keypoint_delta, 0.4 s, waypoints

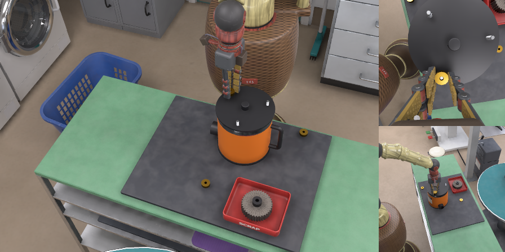R 52 1042 981, 0 100 0, -51 0 -86, 25. Base. Camera 2124, -5 78 63, 100 7 0

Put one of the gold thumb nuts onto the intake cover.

R499503500516499466490499534
